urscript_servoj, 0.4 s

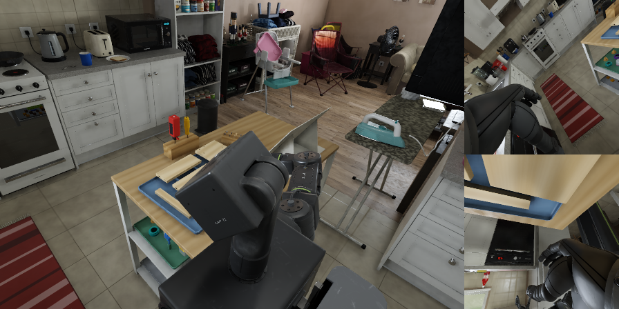R joints 71 73 -90 92 -19 69 -67, 466 -230 969, 30 93 22, -50 35 -79, 44, tips 12 11 104, 18 68 105, 3 68 105, -10 68 102, -23 70 92. L joints 44 114 -22 130 100 -64 32, 377 370 1120, 0 -1 -100, -100 0 0, 81, tips 13 10 103, 18 -89 104, 3 -90 105, -11 -90 102, -24 -88 86. Torso joints 691. Base. Camera -91 236 1646, 53 -63 -57, -73 -68 7
servoj([1.2319, 1.2714, -1.5732, 1.6123, -0.3321, 1.2029, -1.1626]) # right
rq_move(115) # right
set_thumb([0.012, 0.011, 0.104]) # right
set_index([0.018, 0.068, 0.105]) # right
set_middle([0.003, 0.068, 0.105]) # right
set_ring([-0.010, 0.068, 0.102]) # right
set_little([-0.023, 0.070, 0.092]) # right
servoj([0.7598, 1.9854, -0.3919, 2.2633, 1.7436, -1.1087, 0.5517]) # left
rq_move(0) # left
set_thumb([0.013, 0.010, 0.103]) # left
set_index([0.018, -0.089, 0.104]) # left
set_middle([0.003, -0.090, 0.105]) # left
set_ring([-0.011, -0.090, 0.102]) # left
set_little([-0.024, -0.088, 0.086]) # left
set_torso([0.691])
set_base([0.000, 0.000, 0.0000])

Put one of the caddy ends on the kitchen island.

servoj([1.0768, 1.4345, -1.6172, 1.5575, -0.0138, 1.2808, -0.9758]) # right
servoj([0.7579, 1.9847, -0.3904, 2.2632, 1.7420, -1.1093, 0.5526]) # left
set_base([0.000, 0.000, 0.0002])
